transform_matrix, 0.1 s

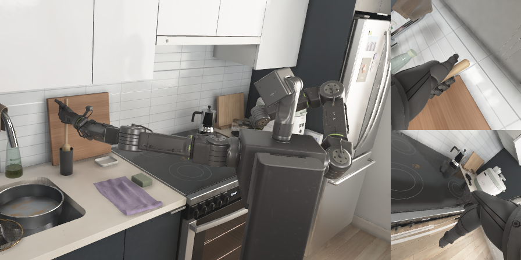R 450 35 1123, 0 0 -100, 100 0 0, 81, tips 13 -10 103, 18 89 104, 3 90 105, -11 90 102, -24 88 86. L 465 856 1219, 93 29 24, 30 -95 0, 0, tips 54 -82 65, 18 -37 59, 4 -37 56, -10 -34 50, -24 -34 46. Camera -1170 345 1739, 94 -4 -33, 0 -99 11
right matrix: -0.002 1.000 -0.002 0.450 1.000 0.002 -0.001 0.035 -0.001 -0.002 -1.000 1.123; gripper: 0.081; thumb: 0.013 -0.010 0.103; index: 0.018 0.089 0.104; middle: 0.003 0.090 0.105; ring: -0.011 0.090 0.102; little: -0.024 0.088 0.086
left matrix: -0.226 0.299 0.927 0.465 -0.072 -0.954 0.290 0.856 0.972 -0.001 0.237 1.219; gripper: 0.000; thumb: 0.054 -0.082 0.065; index: 0.018 -0.037 0.059; middle: 0.004 -0.037 0.056; ring: -0.010 -0.034 0.050; little: -0.024 -0.034 0.046

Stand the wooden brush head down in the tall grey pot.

right matrix: -0.002 1.000 -0.002 0.450 1.000 0.002 -0.001 0.034 -0.001 -0.002 -1.000 1.122
left matrix: -0.222 0.298 0.928 0.466 -0.071 -0.954 0.290 0.857 0.972 -0.001 0.233 1.166; thumb: 0.055 -0.081 0.066; index: 0.019 -0.038 0.054; middle: 0.004 -0.039 0.051; ring: -0.010 -0.037 0.046; little: -0.024 -0.035 0.045
